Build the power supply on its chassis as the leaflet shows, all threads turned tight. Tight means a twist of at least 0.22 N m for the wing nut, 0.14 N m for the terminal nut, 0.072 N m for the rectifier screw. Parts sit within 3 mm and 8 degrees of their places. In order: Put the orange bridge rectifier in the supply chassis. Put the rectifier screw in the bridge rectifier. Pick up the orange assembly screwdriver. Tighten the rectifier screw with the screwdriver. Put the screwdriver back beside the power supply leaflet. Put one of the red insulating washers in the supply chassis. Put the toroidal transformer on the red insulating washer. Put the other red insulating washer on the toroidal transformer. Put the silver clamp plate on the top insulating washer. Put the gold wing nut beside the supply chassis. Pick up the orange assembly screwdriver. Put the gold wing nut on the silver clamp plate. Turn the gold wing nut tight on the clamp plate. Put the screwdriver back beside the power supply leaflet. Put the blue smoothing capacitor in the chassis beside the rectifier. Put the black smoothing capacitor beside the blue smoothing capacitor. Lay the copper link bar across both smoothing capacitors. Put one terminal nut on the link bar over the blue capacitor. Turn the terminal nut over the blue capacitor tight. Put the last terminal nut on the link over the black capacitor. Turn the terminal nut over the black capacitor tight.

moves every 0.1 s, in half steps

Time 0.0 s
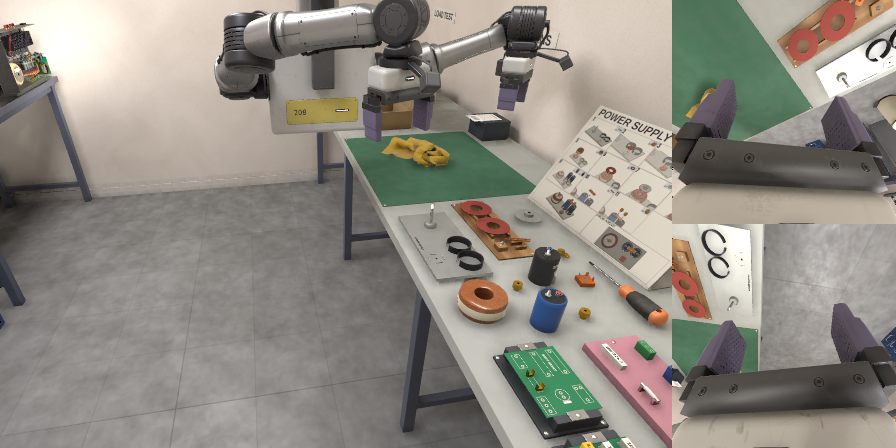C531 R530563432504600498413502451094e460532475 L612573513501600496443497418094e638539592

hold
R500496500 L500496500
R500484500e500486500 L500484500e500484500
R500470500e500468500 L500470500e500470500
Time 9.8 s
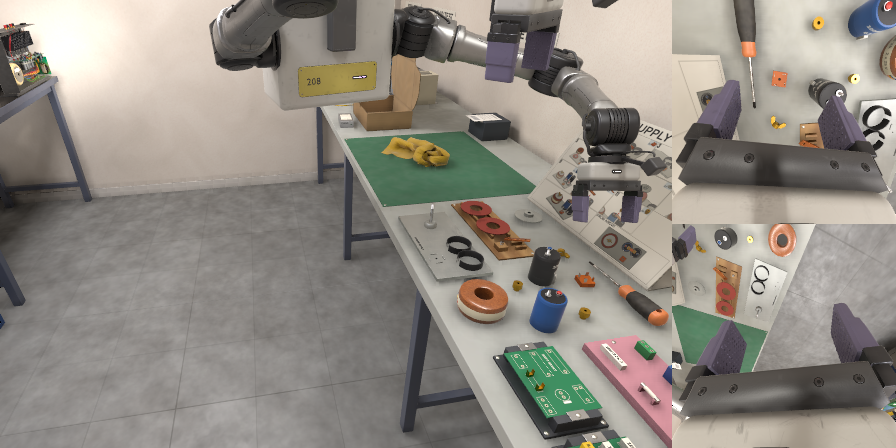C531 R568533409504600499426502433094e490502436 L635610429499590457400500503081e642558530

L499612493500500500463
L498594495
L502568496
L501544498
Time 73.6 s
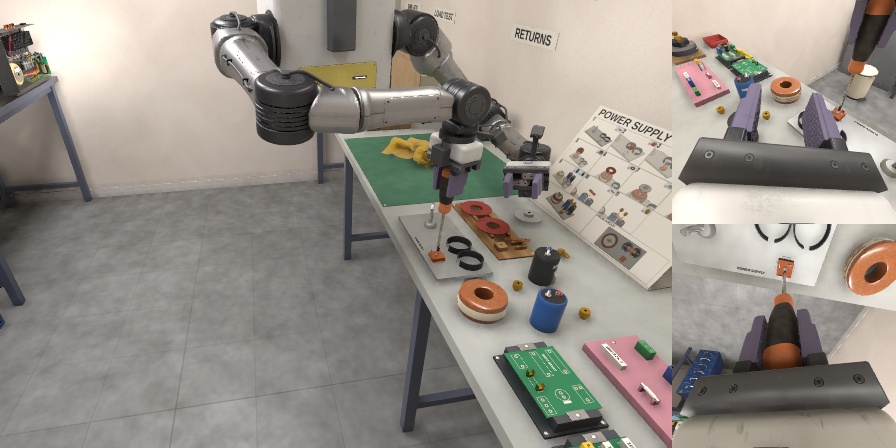C531 R560598446498600501552502414029e482549425 L602603455450501414416521549046e620601576

hold
hold
hold
R503482499501490498500
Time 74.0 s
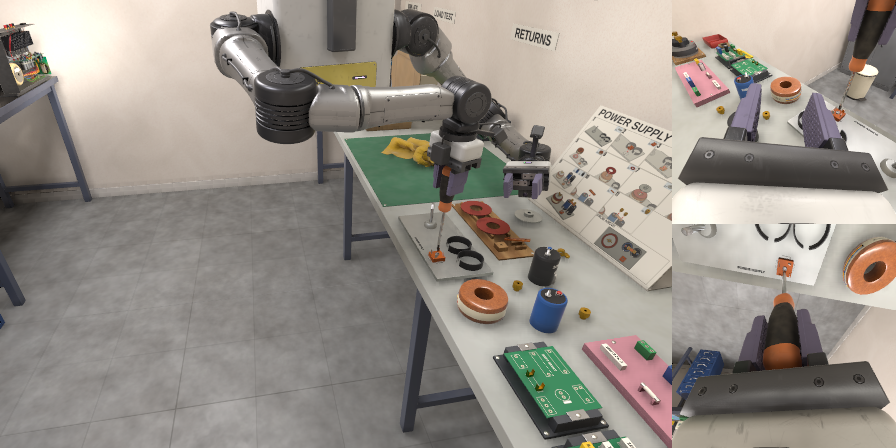C531 R560597446498600501552502415029e482549425 L602603455450501414416521549046e620601576

R508466497503476495500
R523462493504454491500
R538472489506434487500
R547482489504424482500
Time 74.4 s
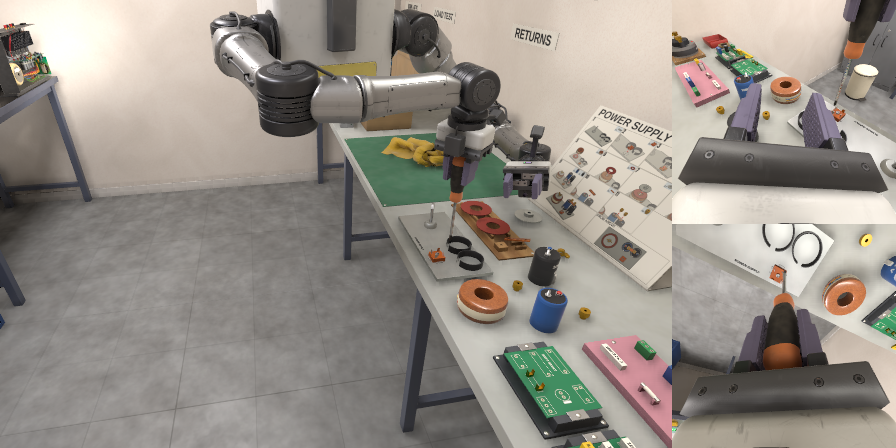C531 R565591444504600505579499439029e483546425 L602603455450501414416521549046e620601576

R547490489503422479500
R543496489501420478500
R541498488499420478500
R540500490496420476500
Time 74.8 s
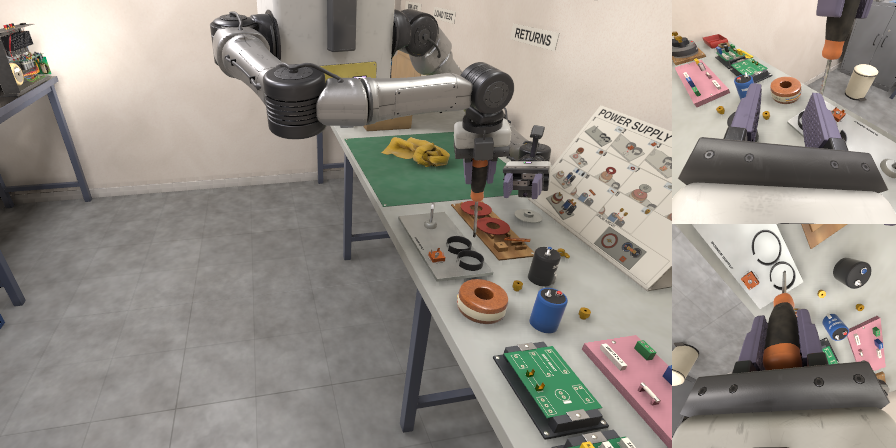C531 R574590442516598511598486490029e486547427 L602603455450501414416521549046e620601576

R540502490494422475500
R540504490491422476500
R540504490490424475500
R542506491489424473500
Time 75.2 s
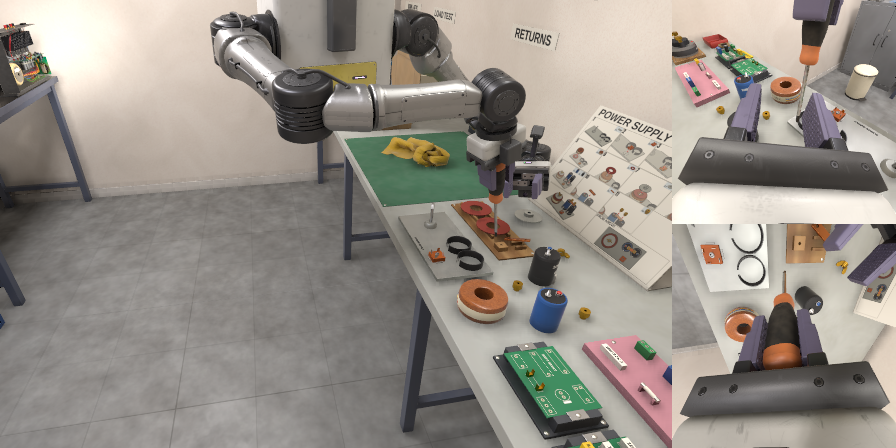C531 R583590440525595516585470543029e489550429 L602603455450501414416521549046e620601576

R541512488487426472500
R538520489486432474500
R533524491487442476500
R520526494490454480500
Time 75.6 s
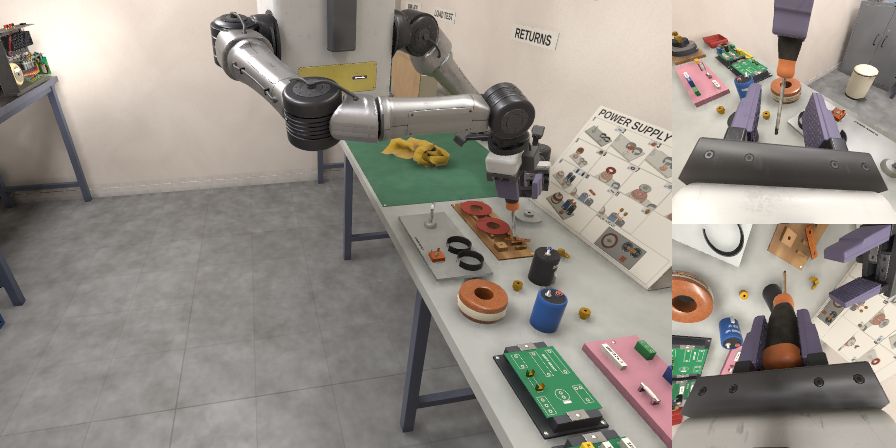C531 R590595438534592521551463578029e493554431 L602603455450501414416521549046e620601576

R510524498492468485500
R504514500494484493500
R502506501
hold
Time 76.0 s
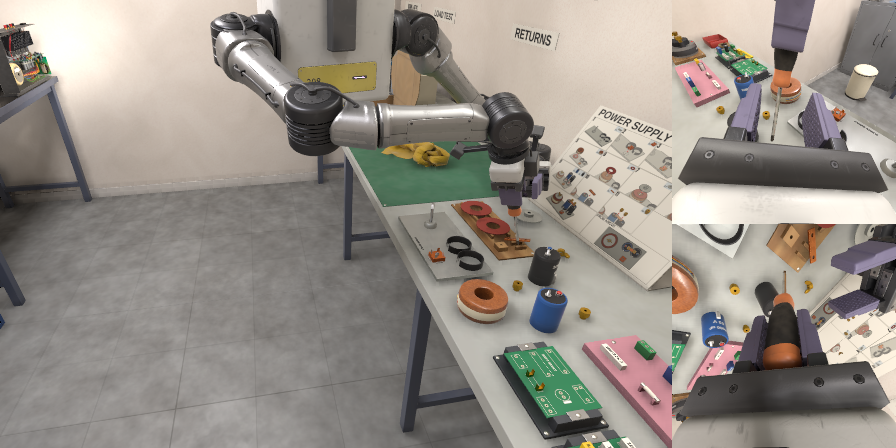C531 R591597438536591522540464584029e493556432 L602603455450501414416521549046e620601576

R498500499500500500500
hold
hold
hold
L492500485
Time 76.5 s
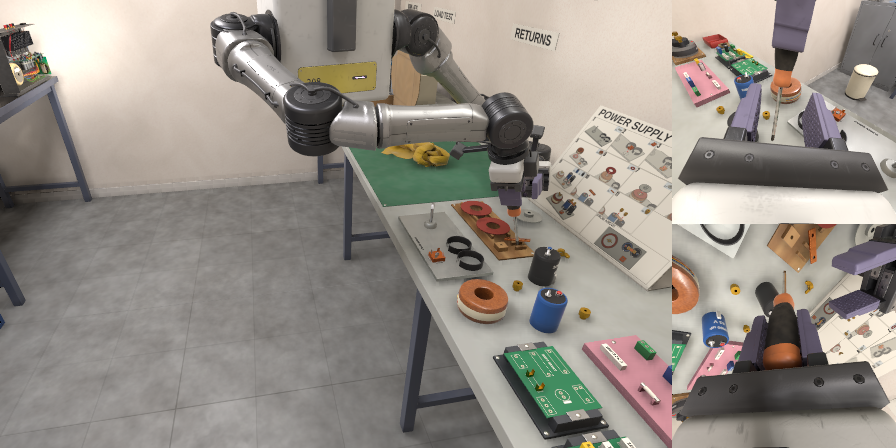C531 R591597438536591522540464584029e493556432 L602603455450501414416521549046e620601576

L482502467
R501498498 L473500450501500503500
L470500446
L471500449
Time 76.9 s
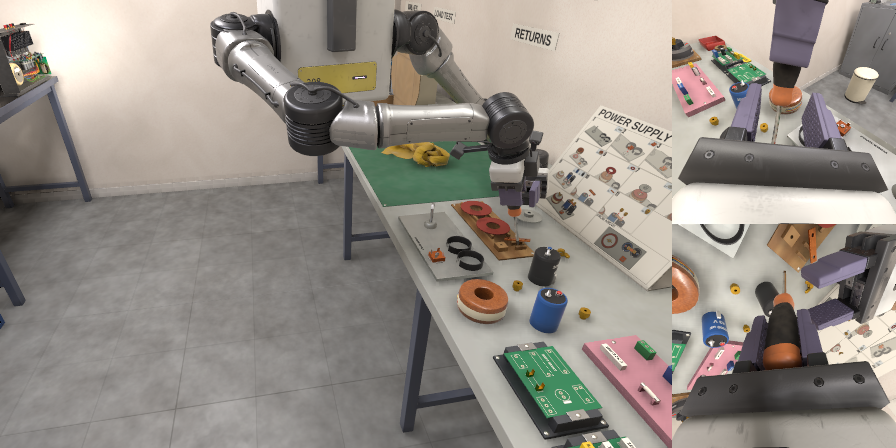C531 R591597437536591522540464584029e493556432 L596603445449500414415520550046e620602568

L474502457
L480500466
L486500478
L493500488
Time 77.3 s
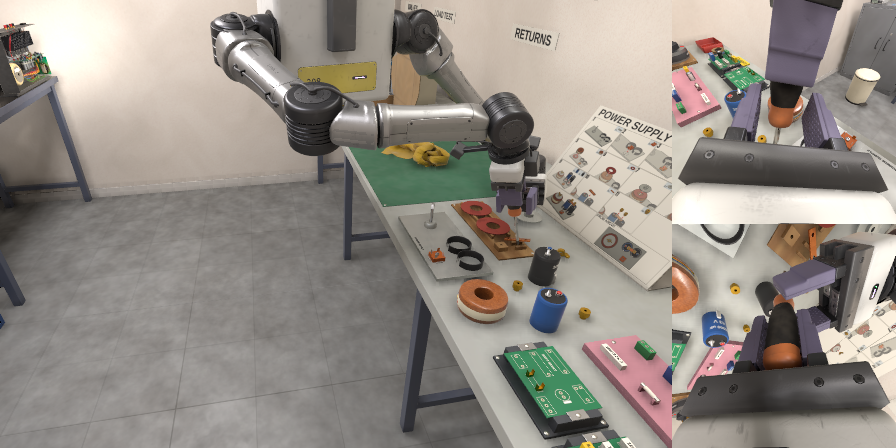C531 R591597437536591522540464584029e493556432 L592603438449500414415520550046e620604560

hold
hold
L501502503500500500468
hold
L500500500
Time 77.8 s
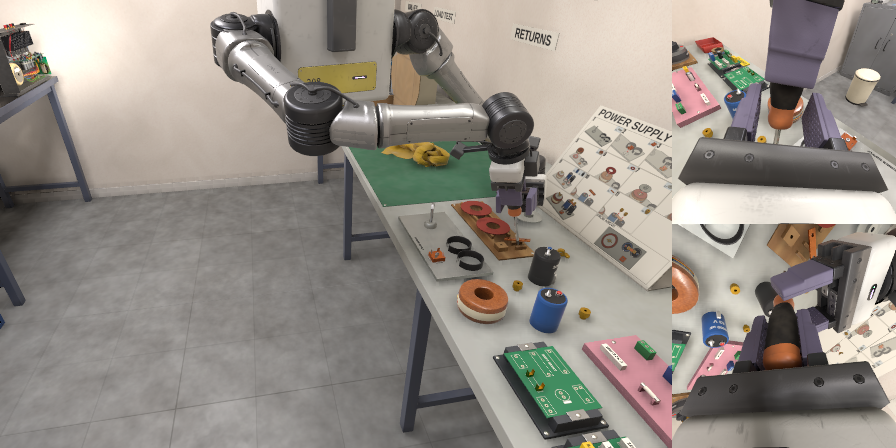C531 R591597437536591522540464584029e493556432 L592603438449500414415520550046e620604560

R500500500
hold
hold
hold
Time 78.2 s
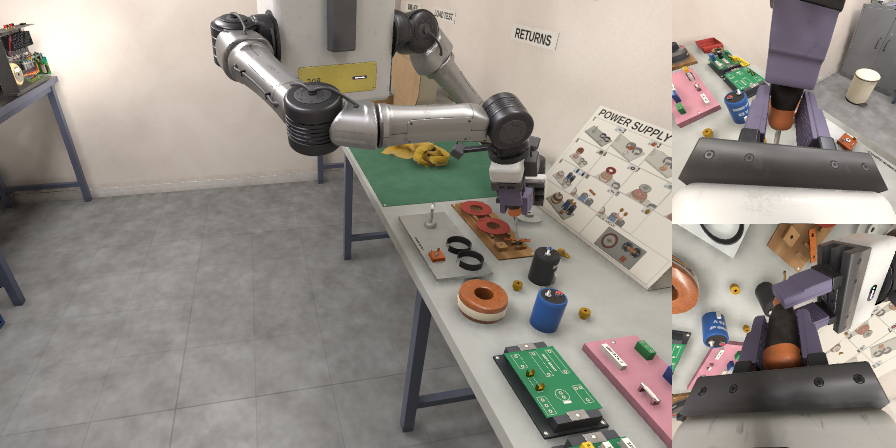C531 R591597437536591522541464584029e493556432 L592603438450500414415520550030e620604560

hold
hold
hold
R500500500500500500517
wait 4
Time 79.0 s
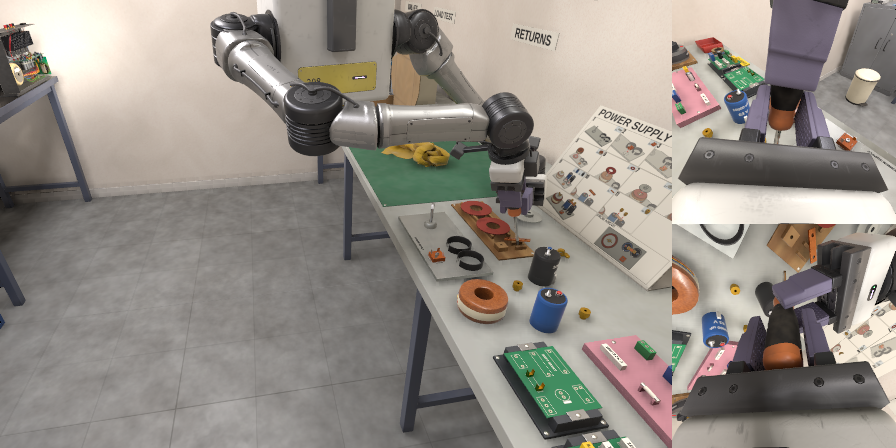C531 R591597438536591522541464584042e493556432 L592603438449500414415520550030e620604560

hold
hold
hold
R492478494
R479452488 L504500497501500498500
